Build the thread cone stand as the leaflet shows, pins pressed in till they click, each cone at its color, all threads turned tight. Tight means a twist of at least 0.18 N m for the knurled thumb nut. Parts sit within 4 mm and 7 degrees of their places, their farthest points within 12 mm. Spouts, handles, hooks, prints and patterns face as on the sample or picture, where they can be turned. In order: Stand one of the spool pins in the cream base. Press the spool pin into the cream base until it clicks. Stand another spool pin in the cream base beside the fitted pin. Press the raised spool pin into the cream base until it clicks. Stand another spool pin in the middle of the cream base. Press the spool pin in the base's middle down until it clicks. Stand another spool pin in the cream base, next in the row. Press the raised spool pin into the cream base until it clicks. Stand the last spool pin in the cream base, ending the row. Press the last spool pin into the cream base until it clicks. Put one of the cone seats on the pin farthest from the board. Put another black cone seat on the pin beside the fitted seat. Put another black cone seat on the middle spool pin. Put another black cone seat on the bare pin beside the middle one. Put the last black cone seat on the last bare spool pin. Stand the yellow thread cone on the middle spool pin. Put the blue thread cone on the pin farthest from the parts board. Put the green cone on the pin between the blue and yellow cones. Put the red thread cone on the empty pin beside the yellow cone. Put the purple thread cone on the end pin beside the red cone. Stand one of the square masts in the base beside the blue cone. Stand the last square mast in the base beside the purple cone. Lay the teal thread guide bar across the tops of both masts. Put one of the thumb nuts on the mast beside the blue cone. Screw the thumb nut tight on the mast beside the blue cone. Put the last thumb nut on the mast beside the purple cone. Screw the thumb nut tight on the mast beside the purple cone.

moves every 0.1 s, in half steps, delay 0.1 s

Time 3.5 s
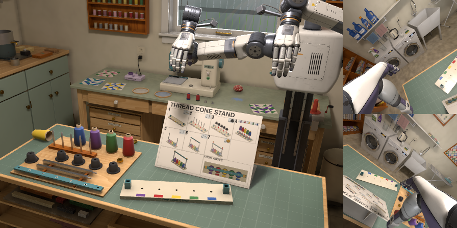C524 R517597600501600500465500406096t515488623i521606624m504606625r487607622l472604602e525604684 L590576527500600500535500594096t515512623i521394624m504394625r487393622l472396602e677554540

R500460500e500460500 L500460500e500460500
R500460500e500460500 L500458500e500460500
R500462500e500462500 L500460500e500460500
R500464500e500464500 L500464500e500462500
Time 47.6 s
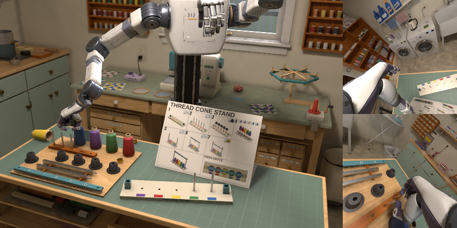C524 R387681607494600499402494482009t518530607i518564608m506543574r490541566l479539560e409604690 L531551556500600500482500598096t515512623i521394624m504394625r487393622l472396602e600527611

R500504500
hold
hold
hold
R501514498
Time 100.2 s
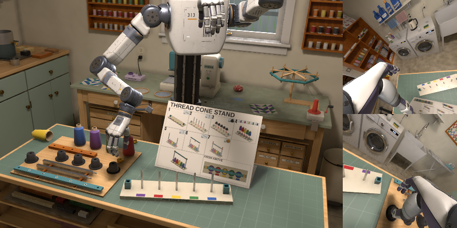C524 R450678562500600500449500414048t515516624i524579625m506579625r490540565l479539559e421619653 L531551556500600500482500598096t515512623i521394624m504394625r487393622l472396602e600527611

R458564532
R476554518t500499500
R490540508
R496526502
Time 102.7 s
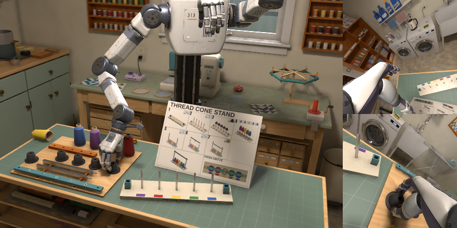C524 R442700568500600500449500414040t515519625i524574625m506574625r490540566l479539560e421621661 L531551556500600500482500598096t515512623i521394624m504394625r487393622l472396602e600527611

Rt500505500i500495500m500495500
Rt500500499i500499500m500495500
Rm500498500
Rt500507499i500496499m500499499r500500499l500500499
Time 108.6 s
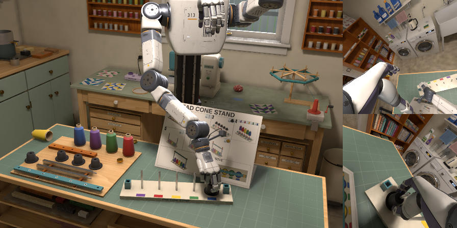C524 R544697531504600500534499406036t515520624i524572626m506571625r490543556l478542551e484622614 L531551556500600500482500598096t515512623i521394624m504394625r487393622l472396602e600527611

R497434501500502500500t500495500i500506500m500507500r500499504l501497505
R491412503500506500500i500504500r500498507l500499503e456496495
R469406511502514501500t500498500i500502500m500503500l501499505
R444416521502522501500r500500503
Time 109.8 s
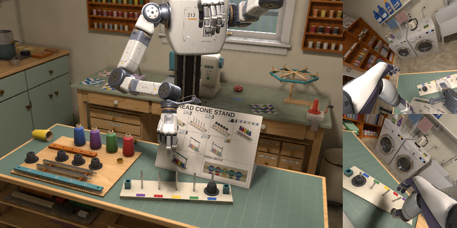C524 R502666546503600499491499400052t515513625i524580626m506580625r490540566l479539560e446626629 L531551556500600500482500598096t515512623i521394624m504394625r487393622l472396602e600527611

R397506538502526501500
R394510538502526501500
R398514536502526501500
R395516537502526501500
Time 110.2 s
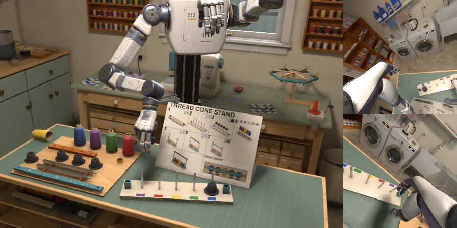C524 R479667555502600499471500404052t515513625i524580626m506580625r490540566l479539560e433624641 L531551556500600500482500598096t515512623i521394624m504394625r487393622l472396602e600527611

R398518536501526503500e447474549
R398522536501526503500
R398526536502526501500
R398528536502526501500
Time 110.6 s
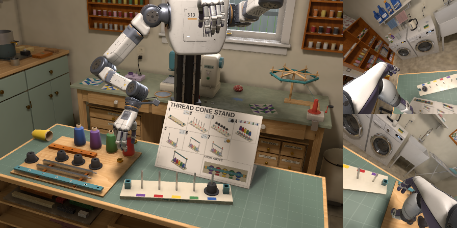C524 R457672563501600500453500412052t515513625i524580626m506580625r490540566l479539560e421619652 L531551556500600500482500598096t515512623i521394624m504394625r487393622l472396602e600526611

R401532536502526501500
R401538536499526502500
R406544534499528502500e480484535
R413548532502528501500
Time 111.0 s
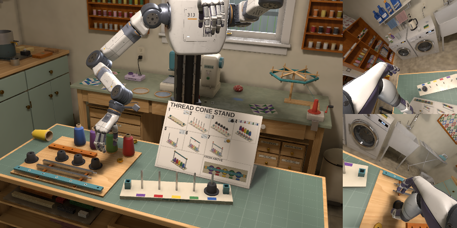C524 R436679571501600499437500423052t515513625i524580626m506580625r490540566l479539560e414614663 L531551556500600500482500598096t515512623i521394624m504394625r487393622l472396602e600527611

R430550524502522501500
R453550517502518501500
R473540509501514503500
R488530504499510502500
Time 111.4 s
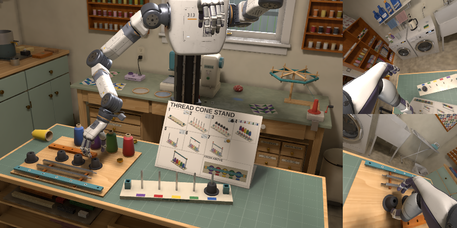C524 R422690576501600501425501434052t515513625i524580626m506580625r490540566l479539560e414614667 L531551556500600500482500598096t515512623i521394624m504394625r487393622l472396602e600527611

R497516501
hold
R500500500
hold
hold
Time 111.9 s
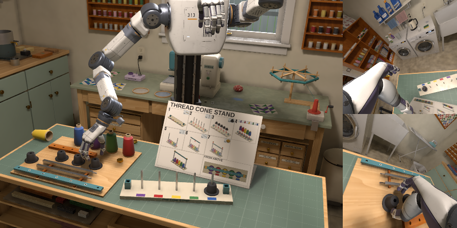C524 R421693576500600500423500436052t515513625i524580626m506580625r490540566l479539560e416616667 L531551556500600500482500598096t515512623i521394624m504394625r487393622l472396602e600527611

R500514500
R500530500t500505500i500494500m500495500
R499536502
R500532500t500505500i500494500m500495500
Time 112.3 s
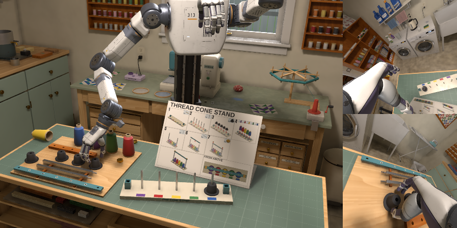C524 R421697576500600500423500436047t515516625i524577626m506578625r490540566l479539560e417618667 L531551556500600500482500598096t515512623i521394624m504394625r487393622l472396602e600527611

R500518500t500504500i500493500m500495500
R500506500t500504500i500493500m500495500
Rt500504500i500493500m500495500
Rt499500500i499498499m500495500
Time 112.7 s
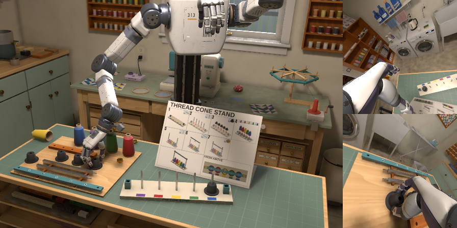C524 R421700576500600500423500436035t515520625i524569626m506571625r490540566l479539560e419620667 L531551556500600500482500598096t515512623i521394624m504394625r487393622l472396602e600527611

Rm500495500
Rm500495500
Rt501505500i500498500m500500499
Rt501511498i500495499m500498499r500500499l500500499
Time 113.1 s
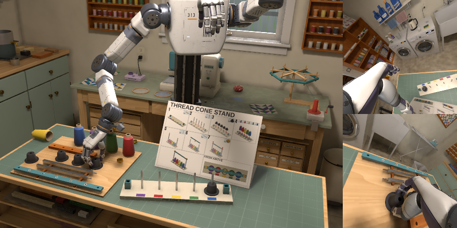C524 R421700576500600500423500436034t515518625i523568625m506567626r490540566l479539560e419620667 L531551556500600500482500598096t515512623i521394624m504394625r487393622l472396602e600527611

R500498500t501513498i500494499m500497499r500500497l501500497
R503484499500498500500m500496499
R510468495500494500500t501511498i499493499m500494498r500500497l501500497
R531456485500486500500t501512498i499492498r500500497l501500497
R556450477500478500500e488486482
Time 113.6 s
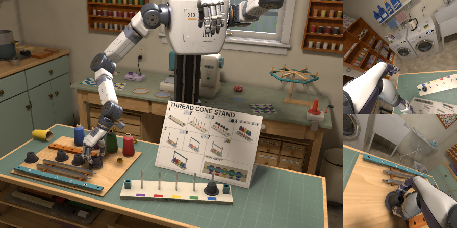C524 R422697576500600500424500435032t515521625i524568626m506567625r490540563l479539557e418618667 L531551556500600500482500598096t515512623i521394624m504394625r487393622l472396602e600527611

R575452470500474500500r500500497l500500498e496492473
R585454465500474500500t501513497l500500498e507502467
R592458462500476500500r500501497e517512463
R593462463500476500500t501514497l500501498
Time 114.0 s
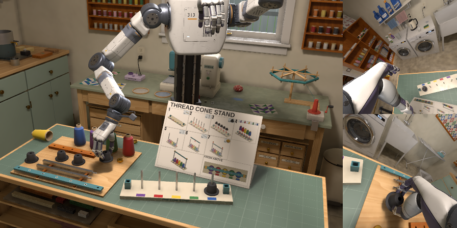C524 R437686570500600500437500422031t515521625i524567625m506567625r490540559l479539554e417617662 L531551556500600500482500598096t515512623i521394624m504394625r487393622l472396602e600526611

R593464463501476498500
R593466463501476498500r500501499l500501499
R593470463500476500500i498492498m500494498l500501499
R594472461500476500500
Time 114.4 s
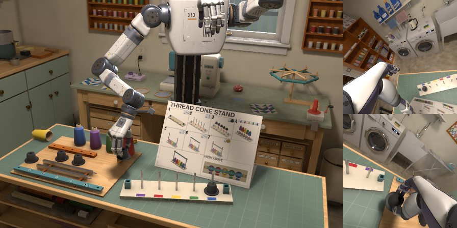C524 R457679561500600500452500412031t515521624i524568625m506567625r490541557l479540552e423621653 L531551556500600500482500598096t515512623i521394624m504394625r487393622l472396602e600527611

R594474461500476500500t501515497r499501499l500501500
R594474461498478499500l500501500e545510446
R594476461498478499500t501516497i499491498r500501499
R594478461501476498500
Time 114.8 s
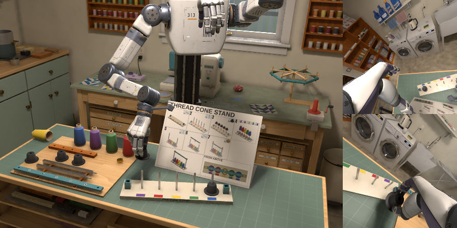C524 R477673553500600500468500405031t515521624i523568625m506567625r490542556l478541551e433625642 L531551556500600500482500598096t515512623i521394624m504394625r487393622l472396602e600527611

R594482461501476498500
R597484461498476499500
R597488461498474499500
R597492461500474500500
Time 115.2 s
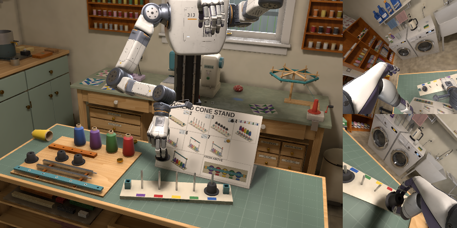C524 R498669544500600500486500401031t515521625i523568626m506567625r490543556l478542551e445626630 L531551556500600500482500598096t515512623i521394624m504394625r487393622l472396602e600527611

R597500461500474500500
R592508462500474500500
R572520470498476499500
R555528478498480499500
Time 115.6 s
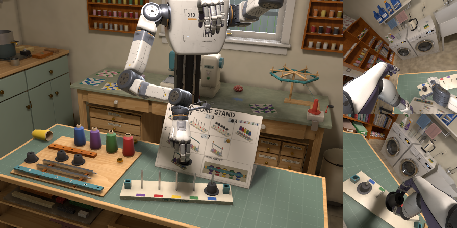C524 R518669535500600501505501400031t515521625i523568626m506567625r490543556l478542551e460624620 L531551556500600500482500598096t515512623i521394624m504394625r487393622l472396602e600527611

R529530488498486499500
R512526496498492499500
hold
R500506500
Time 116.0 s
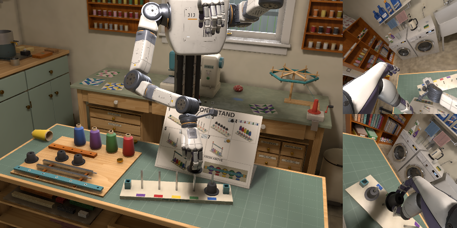C524 R526675532500600500517500401031t515521625i523568626m506567625r490543556l478542551e466624617 L531551556500600500482500598096t515512623i521394624m504394625r487393622l472396602e600527611

hold
R500500500
hold
hold
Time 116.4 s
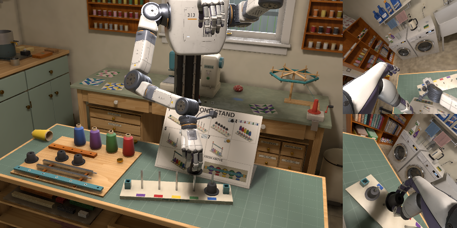C524 R526675532500600500517500401031t515521625i523568626m506567625r490543556l478542551e466624618 L531551556500600500482500598096t515512623i521394624m504394625r487393622l472396602e600527611

hold
R498504499501500498500
R499508497500500496500
R499512497500500496500e497496498
R501518498e499498497
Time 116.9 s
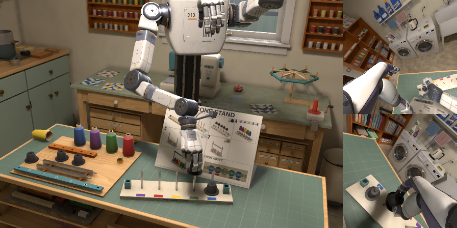C524 R526676532502600500517500401031t515521625i523568626m506567625r490543556l478542551e466624618 L531551556500600500482500598096t515512623i521394624m504394625r487393622l472396602e600527611

R501530498
R500544500
R500558500
R502568501
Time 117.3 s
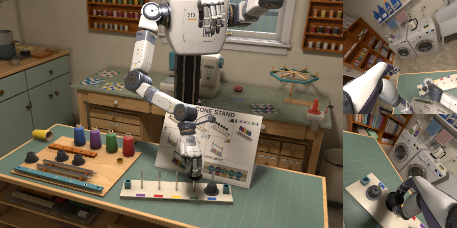C524 R526682531503600500517500401031t515521625i523568626m506567625r490543556l478542551e467624618 L531551556500600500482500598096t515512623i521394624m504394625r487393622l472396602e600527611

R500562500
R500544500
R500530500
R500522500
